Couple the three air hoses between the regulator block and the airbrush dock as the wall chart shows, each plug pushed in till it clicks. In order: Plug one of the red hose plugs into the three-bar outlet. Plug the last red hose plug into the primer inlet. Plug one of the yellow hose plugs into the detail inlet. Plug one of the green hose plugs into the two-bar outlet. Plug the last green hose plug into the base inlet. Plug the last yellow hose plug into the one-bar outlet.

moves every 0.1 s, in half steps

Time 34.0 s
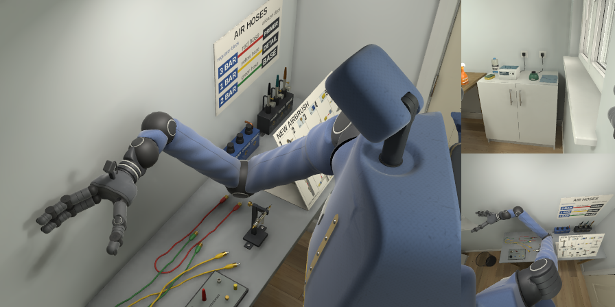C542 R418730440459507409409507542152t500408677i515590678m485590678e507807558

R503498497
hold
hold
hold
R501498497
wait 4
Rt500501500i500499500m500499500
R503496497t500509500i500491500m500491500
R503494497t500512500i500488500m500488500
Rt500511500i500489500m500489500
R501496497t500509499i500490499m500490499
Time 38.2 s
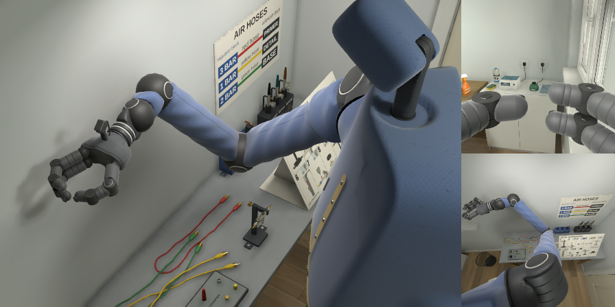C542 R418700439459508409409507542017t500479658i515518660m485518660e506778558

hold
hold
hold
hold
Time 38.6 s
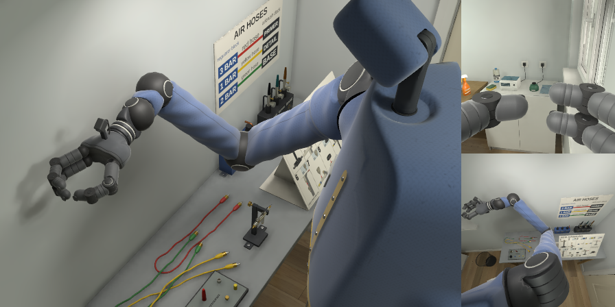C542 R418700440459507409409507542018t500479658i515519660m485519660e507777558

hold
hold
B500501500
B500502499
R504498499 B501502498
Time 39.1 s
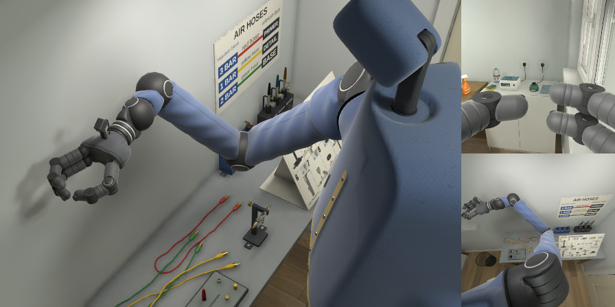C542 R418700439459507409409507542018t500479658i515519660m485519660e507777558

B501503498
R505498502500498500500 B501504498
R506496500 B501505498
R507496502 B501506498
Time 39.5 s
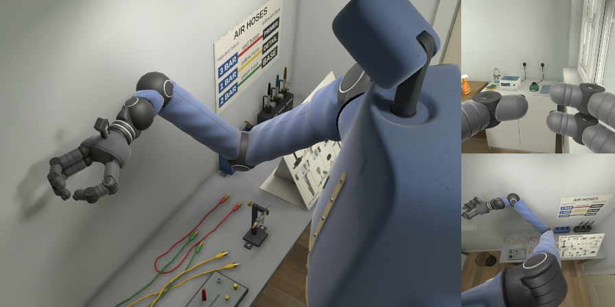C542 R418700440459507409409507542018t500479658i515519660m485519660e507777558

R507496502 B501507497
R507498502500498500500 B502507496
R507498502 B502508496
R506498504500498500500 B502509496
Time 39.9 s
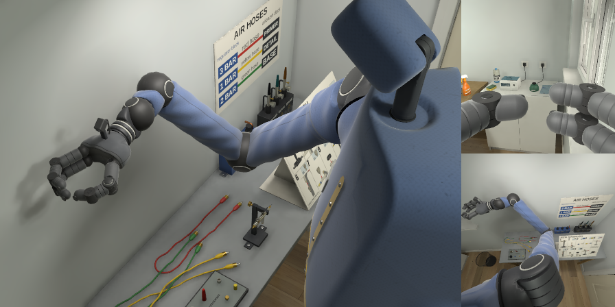C542 R418700440459507409409508542018t500479658i515519660m485519660e508777557

R508496505 B502509495
R510496505501498502500 B502510495
R510498505 B502511495
R510498505500498500500 B503511495
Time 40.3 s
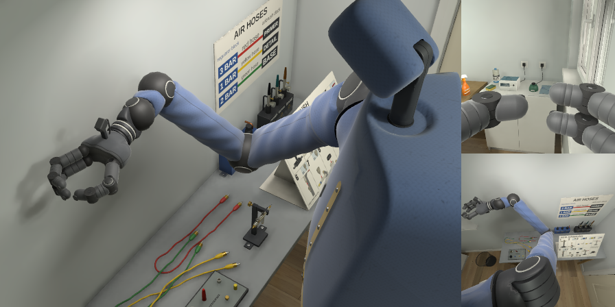C542 R418700440458507409410507542018t500479658i515519660m485519660e510777555

R510498505500496500500 B503512494
R509498507 B503513493
R511498507500496500500 B503513493
R513496506 B503513494
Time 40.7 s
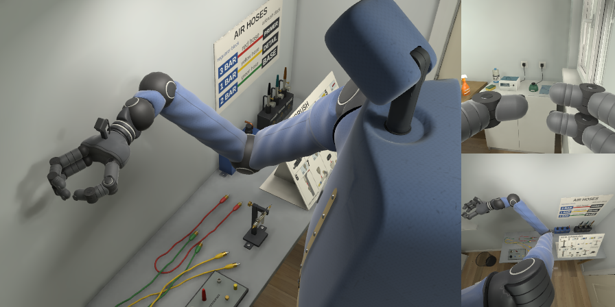C542 R418700440459507409409507542018t500479658i515519660m485519660e512776554

R512496509500498500500 B503514493
R512498509502496499500 B503515493
R512498509 B503515493
R512498509500496500500 B503516492
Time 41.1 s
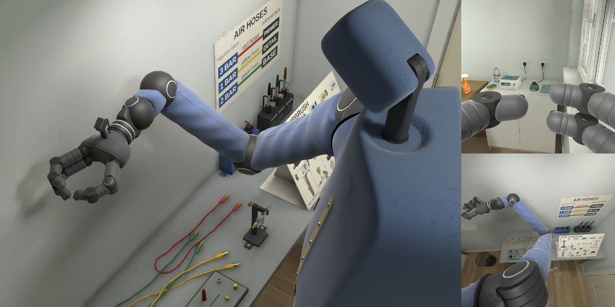C542 R418699440459508409409507542018t500479658i515519660m485519660e513775552

R512498510 B504516492
R512498510500496500500 B504516492
R514498510 B504516492
R514498510500496500500 B504517492
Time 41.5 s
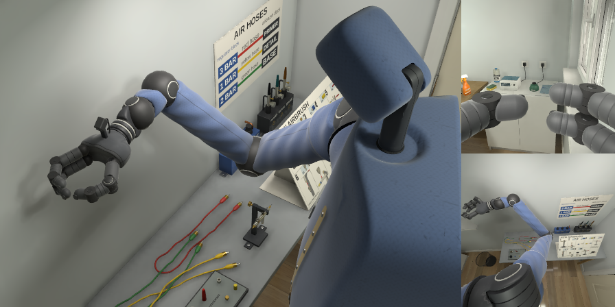C542 R418699440459508409409507542018t500479658i515519660m485519660e516775550

R514498510 B504517492
R512498509500496500500 B504517491
R512498510500496500500 B504517491
R513498512501496502500 B504518491
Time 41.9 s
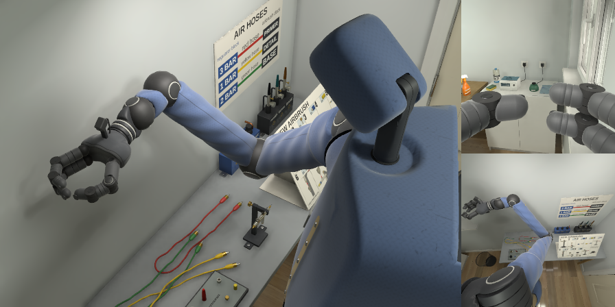C542 R418700440459507409409508542018t500479658i515519660m485519660e518774547

R514498510501496502500 B504518491
R514496508500496500500 B504518491
R512496510500496500500 B504518492
R513498512500496500500 B503518492
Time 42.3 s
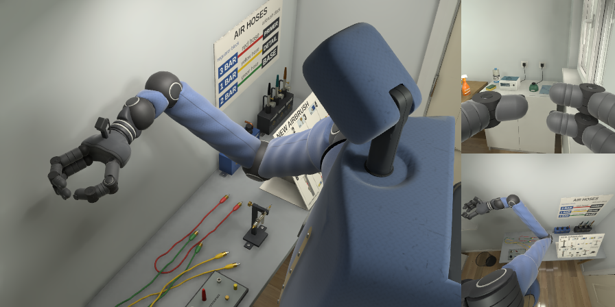C542 R418699440459507409409507542018t500479658i515519660m485519660e521774544

R513498512500496500500 B503517491
R514498510500496500500 B504517491
R514498510500496500500 B504517491
R512498510502496499500 B504518491
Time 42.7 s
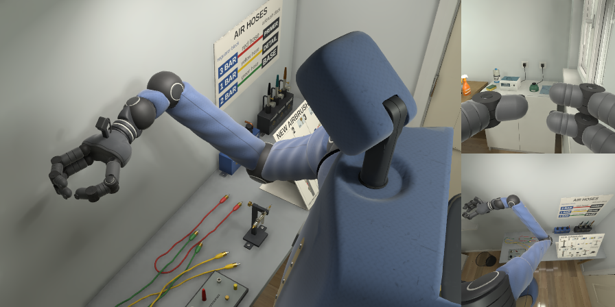C542 R419700441459507409409507542018t500479658i515519660m485519660e524773541

R512498509 B504517492
R512498509500496500500 B504517492
R514498510 B504517492
R514498510500496500500 B504516492
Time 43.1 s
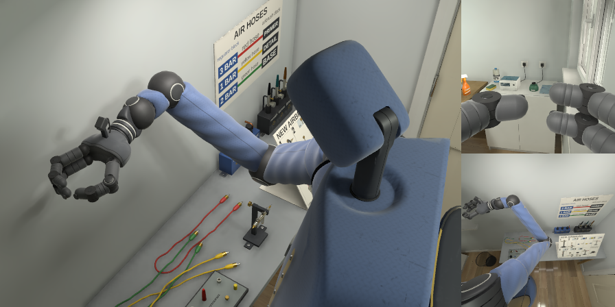C542 R419699441459507409410507542018t500479658i515519660m485519660e526772537

R512498509 B503515492
R512498509500496500500 B503515492
R514498508 B503515493
R511496507500496500500e508498504 B503515493
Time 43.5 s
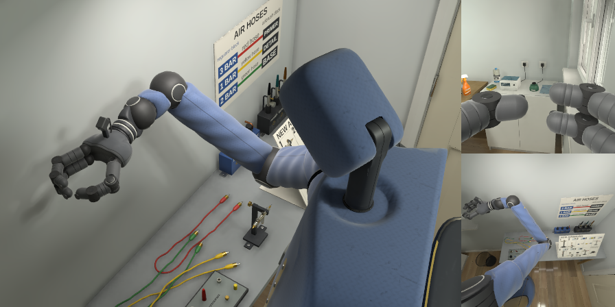C542 R419700441459507409410507542018t500479658i515519660m485519660e528771534

R509496507 B503514493
R508496505 B504514493
R509498507503498501500 B503513494
R511498507500496500500 B503512494
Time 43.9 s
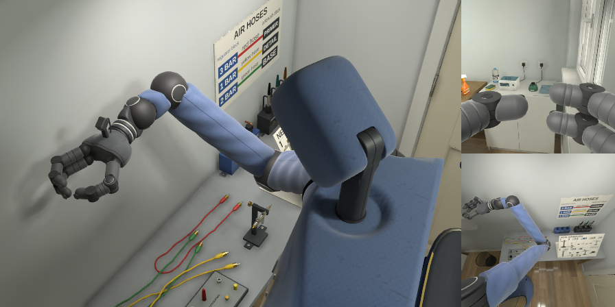C542 R418700441458508409410507542018t500479658i515519660m485519660e529770531

R510498505500496500500 B503512494
R508498505 B503511494
R508498504500498500500 B502511495
R508498505500498500500 B502510495
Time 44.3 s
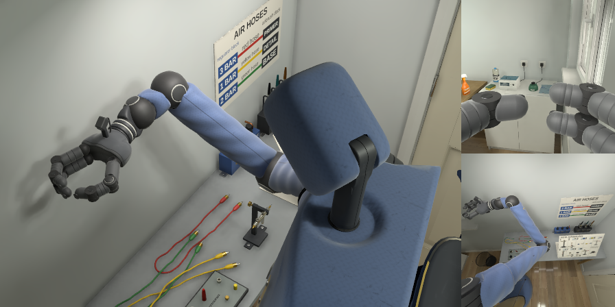C542 R419699441459507409410507542018t500479658i515519660m485519660e531770528

R508498504 B502509495
R508498504500498500500 B502508496
R507498502 B502508497
R505498502500498500500 B501507497
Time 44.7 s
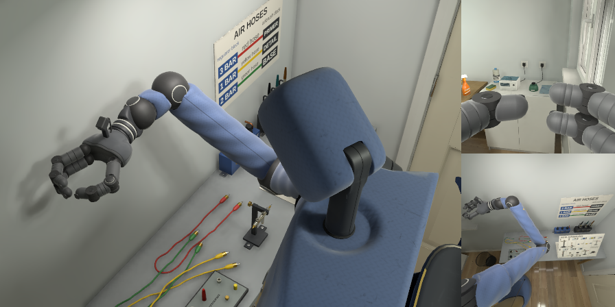C542 R419699441458507409410507542018t500479658i515519660m485519660e532769526

R504498501 B501506497
R506498500 B501506497
R504498501500498500500 B501505497
R504498499 B501504498
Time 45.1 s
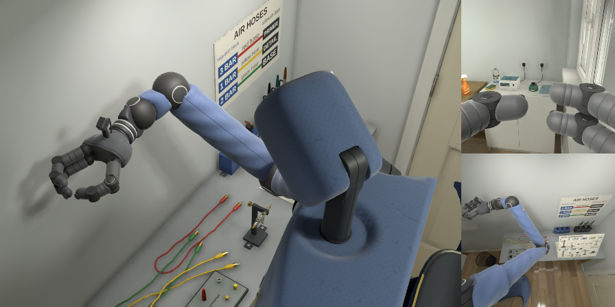C542 R419700441459507409409507542018t500479658i515519660m485519660e533769525

B501503499
B501502499
R501496497
B500501499
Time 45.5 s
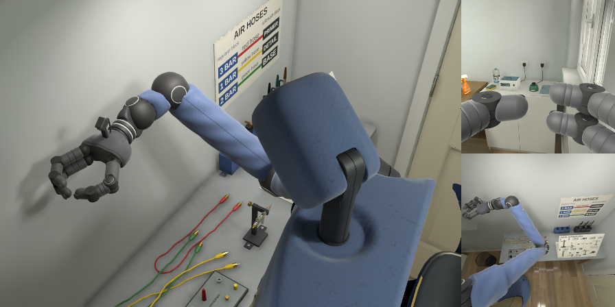C542 R418700441459507409409507542018t500479658i515519660m485519660e532769524

hold
R502498495
hold
hold
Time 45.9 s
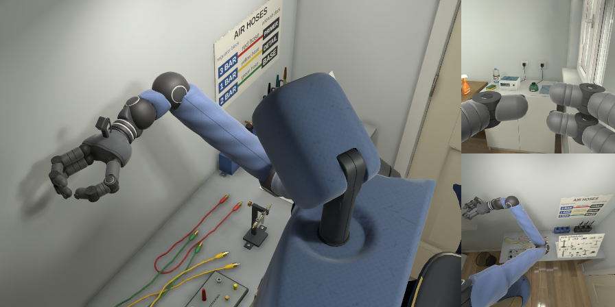C542 R419700441459507409410507542018t500479658i515519660m485519660e533769524

R509520501506502500500
R517546506513502500500
R526570512518504498500
R530586517523504498500
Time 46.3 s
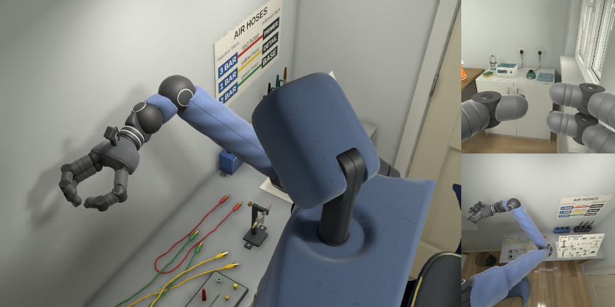C542 R422711443457516411411504544018t500479658i515519660m485519660e540768527

R534596517526504497500
R534598517526504497500
R533596520528506496500e573484518
R534598524530506495500e570482517
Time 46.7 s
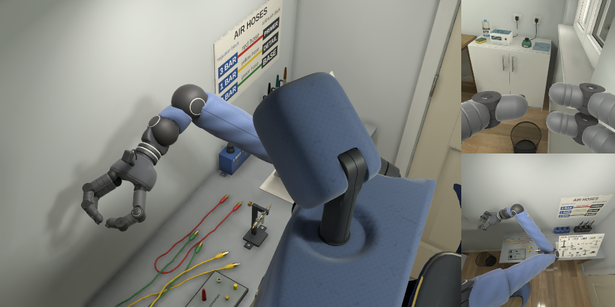C542 R429733448454533418412497548018t500479658i515519660m485519660e555765530

R536594529532506495500
R536590536533506496500
R537588542535506496500
R537584544536506493500
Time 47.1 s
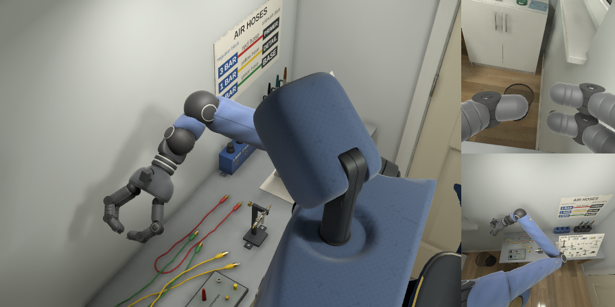C542 R437753457452552429414489550018t500479658i515519660m485519660e569760534

R539580548537506491500
R539576554540506492500e542458523
R538574558541506491500e540460522
R539570560541506491500e535460521
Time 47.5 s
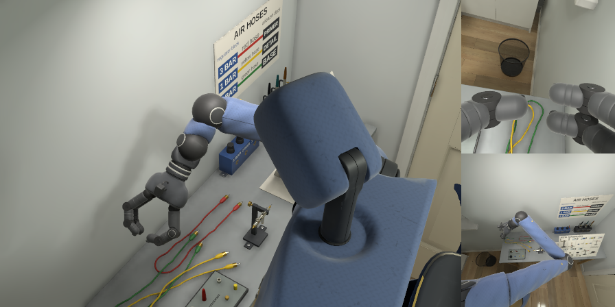C542 R445770470454572449415480549018t500479658i515519660m485519660e579752538

R540568562541506491500e537438531
R537566561541506491500e539406548
R538564563541508491500e534382553
R537560559538506493500e525386546
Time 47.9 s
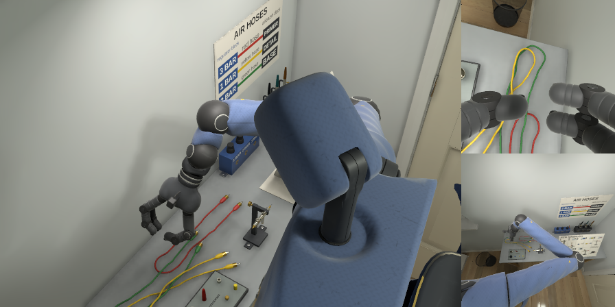C542 R454785484457586474416472546018t500479658i515519660m485519660e586735547

R529546545530506493500e517414534
R522532530521504494500e509454518
R512514515512502498500
R505504502
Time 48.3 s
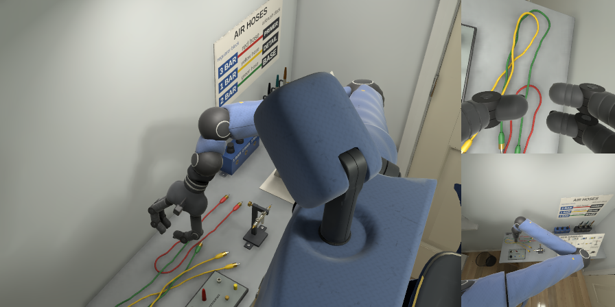C542 R457791491459590486416469543018t500479658i515519660m485519660e587724551

hold
hold
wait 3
R499496496
hold
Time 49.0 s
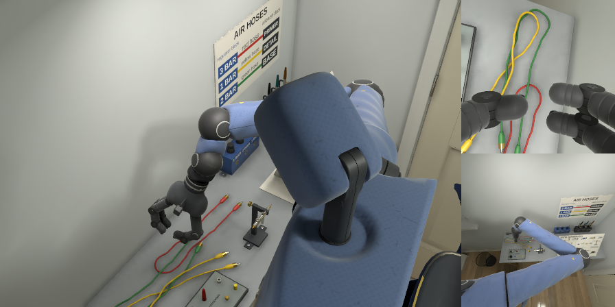C542 R457791491459590486416468544018t500479658i515519660m485519660e587724551

hold
hold
R508506516505502496500
R516518539511506494500
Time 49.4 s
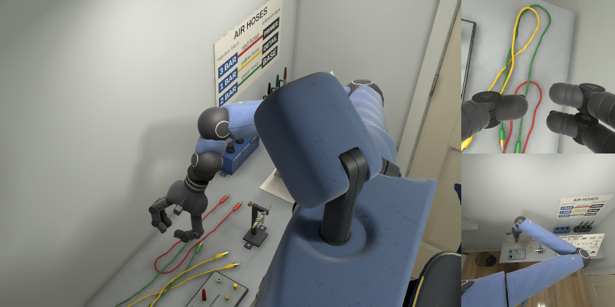C542 R458793493460591488416469544018t500479658i515519660m485519660e587724551

R525528563514508491500
R533536579517510487500
R536540587520510486500e513454512
R536540587522512485500e509458514
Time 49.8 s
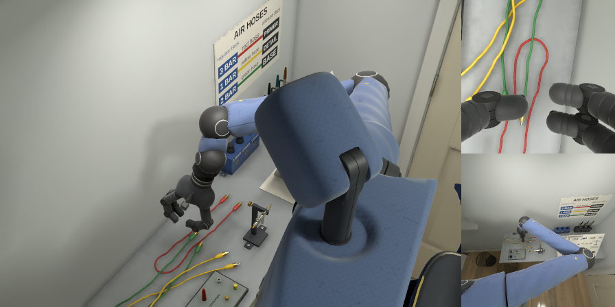C542 R465801511468595502416471546018t500479658i515519660m485519660e590718553

R534538588521512488500
R536540587519510487500
R538542586516510486500
R535542585512510485500
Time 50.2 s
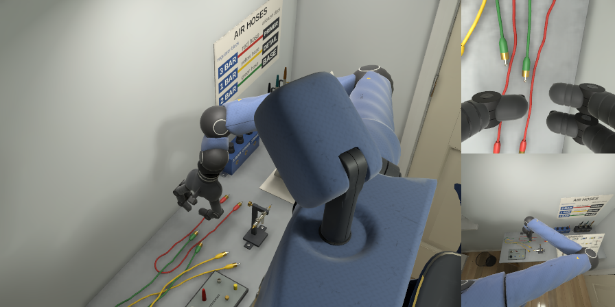C542 R473810530478596515417474549018t500479658i515519660m485519660e592714553

R534542581508510486500
R534540581503508486500
R533540579498508484500
R533542577494508483500
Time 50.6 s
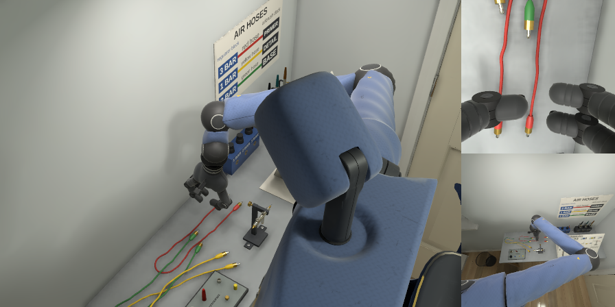C542 R481820547490598516417483554018t500479658i515519660m485519660e593713553

R534542575491506482500e489498504
R533542573489506483500e481494507
R527540562490506484500e476504505
R523542545489504487500e472506504
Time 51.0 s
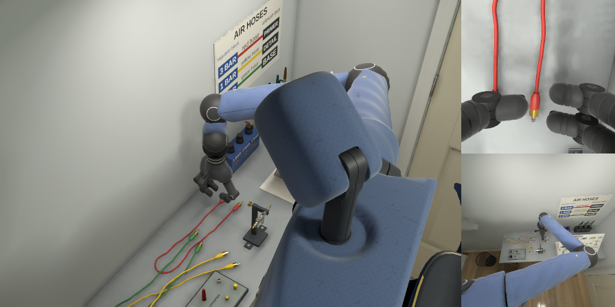C542 R488830562502600507419498558018t500479658i515519660m485519660e589713554

R517536528490502489500e470500507
R511526517491500493500e472500506
R505512507494500496500e480504503
R504502501
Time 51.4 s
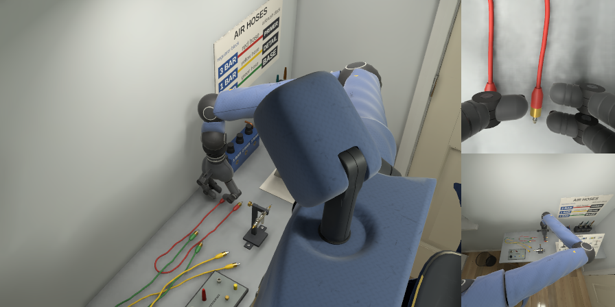C542 R490835565507600501419506558018t500479658i515519660m485519660e584713555

hold
hold
hold
R499496498
hold
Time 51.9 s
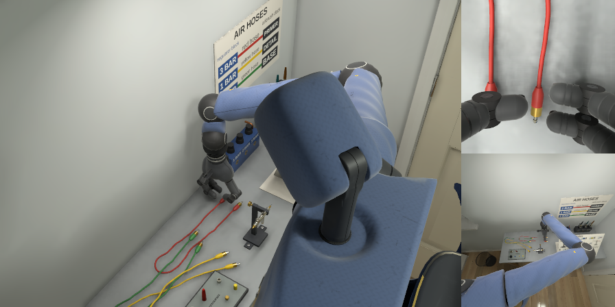C542 R490835565507600501419505558018t500479658i515519660m485519660e584713555

R500496500
hold
hold
hold
R503504497502502499500
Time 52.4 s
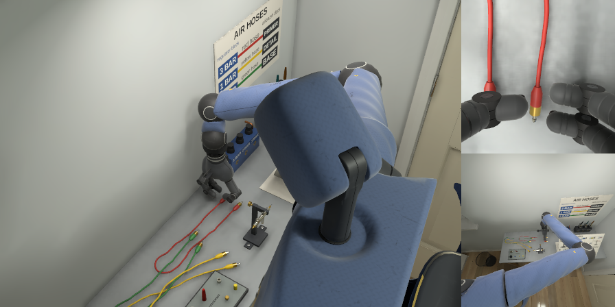C542 R490835565507600501419505558018t500479658i515519660m485519660e584713555

R506514498502504499500
R506518498
R504516499500502500500
R503514497
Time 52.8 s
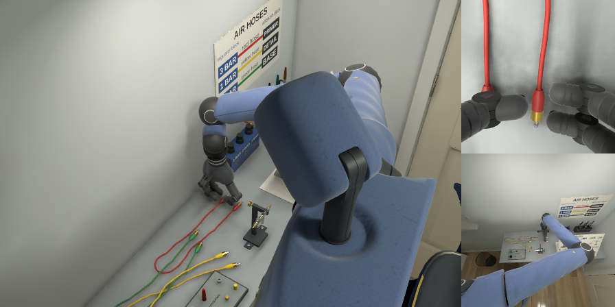C542 R490839565508600501420505560018t500479658i515519660m485519660e584714555

R501512497
R501506497
hold
hold
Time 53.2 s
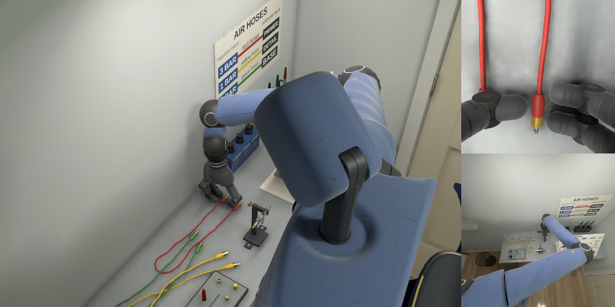C542 R491841565508600501420505560018t500479658i515519660m485519660e584715555

Rt500504500i500496500m500496500
Rt500505500i500495500m500495500
Rt500505500i500495500m500495500
Rt500504500i500495500m500495500
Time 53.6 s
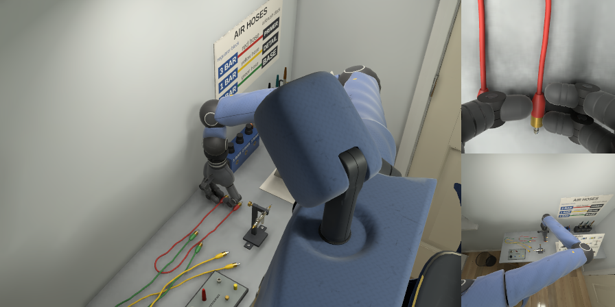C542 R491841565508600501420505560009t500484658i515515660m485515660e584715555

Rt500503500i500495500m500495500
Rt500503500i500495500m500495500
Rt500499500i500495500m500500499
Rt500500499i500500499m500498499
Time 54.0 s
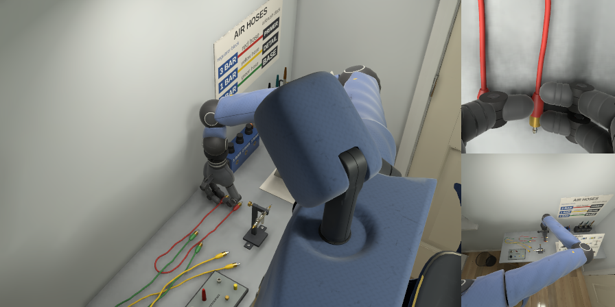C542 R491841565507600501420505560005t500484659i515510661m485513661e584715555

Rt500508495i500495497m500493496
Rt500515491i500491494m500488494
hold
Ri500489494
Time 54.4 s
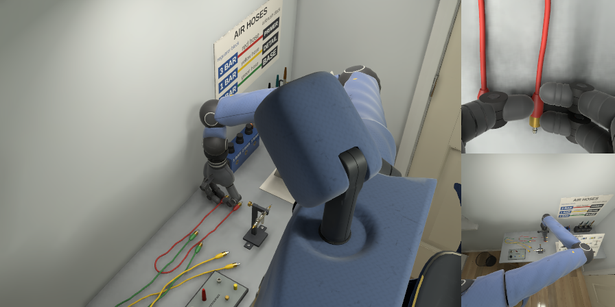C542 R491841565508600501420505560005t500484659i515510660m485513660e584715555

Rm500487493
hold
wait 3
R501498497
hold
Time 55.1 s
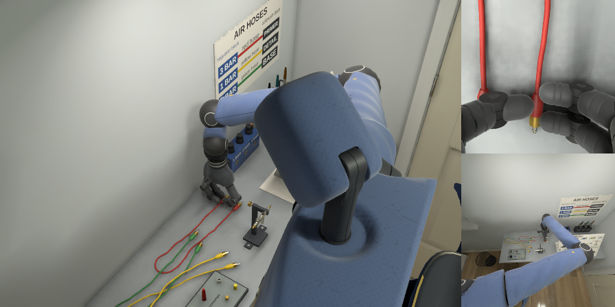C542 R491841565508600501420505560004t500484660i515510660m485513660e584715555

Rt500516490m500487493
Rt500517488i500488493m500486492
Rt500518488m500485492
R503494497t500520485i500485491m500483490
R504476499503498501500
R508454505505494502500
R522436524515478507500
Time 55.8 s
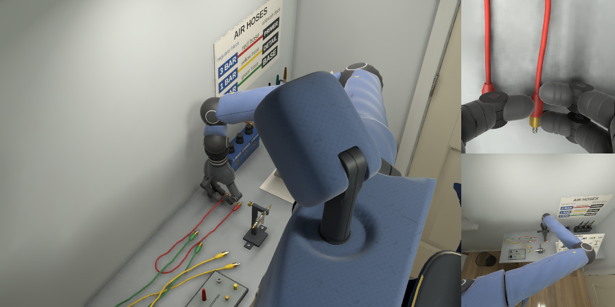C542 R491837566507600503419504559004t500484660i515510660m485513660e586712555

R537428542528460511500
R549436559534446511500
R555450567534438505500
R558468577528434496500
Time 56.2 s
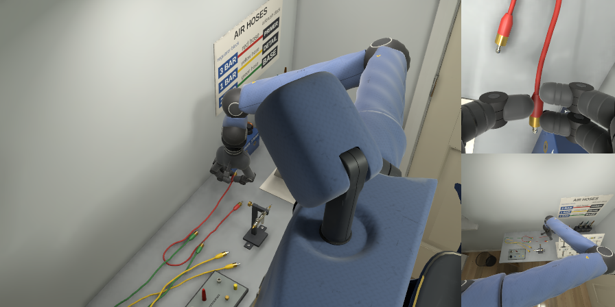C542 R500824578496597525404490526004t500484660i515510660m485513660e601692555

R560480582521432488500
R560488587512432481500
R560492587506432475500
R560496582497434474500
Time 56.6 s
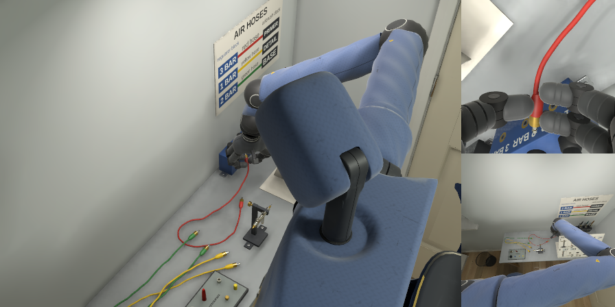C542 R513822596495595531403503476004t500484660i515510660m485512660e607679554

R564500581490434474500
R567506573482434479500
R570514568476436486500
R565526561475440494500
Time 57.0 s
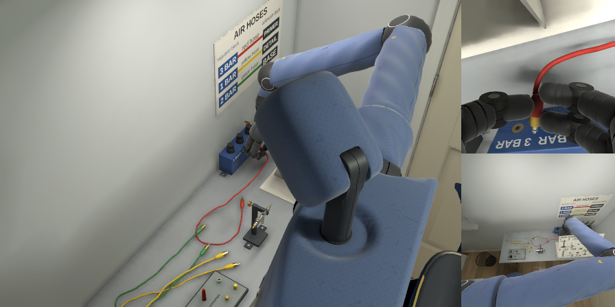C542 R527824612498599517426510433004t500484660i515510660m485512660e608677554

R553538551477448500500
R519534535485468501500
R491524522494488500500
R486508509
